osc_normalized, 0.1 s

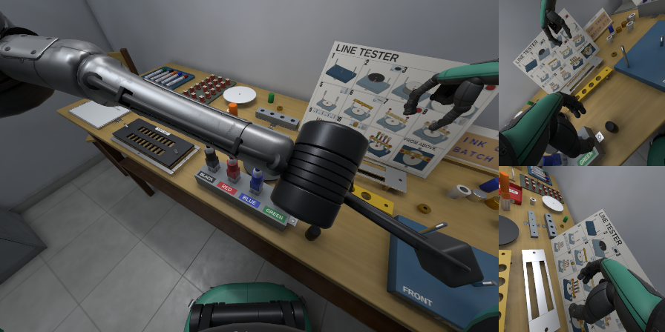R 487 -418 200, 0 0 -100, 98 20 0, 47, tips 15 16 124, 24 78 125, 7 78 126, -10 41 66, -21 39 59. L 307 -140 128, 0 1 -100, -72 70 1, 47, tips 15 -15 124, 23 -77 125, 6 -78 125, -10 -40 66, -21 -39 59. Base. Camera 167 -3 428, 63 -2 -78, -3 -100 1

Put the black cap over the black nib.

[0.000, 0.000, 0.000, 0.000, 0.000, 0.000, 0.01, 0.000, 0.000, 0.000, 0.000, 0.000, 0.000, 0.000, 0.000, 0.000, 0.000, 0.000, 0.000, 0.000, 0.000, 0.000, -0.037, -0.033, -0.101, 0.013, 0.002, -0.024, 0.02, 0.000, 0.000, 0.000, 0.000, 0.000, 0.000, 0.000, 0.000, 0.000, 0.000, 0.000, 0.000, 0.000, 0.000, 0.000, 0.000, 0.000, 0.000]
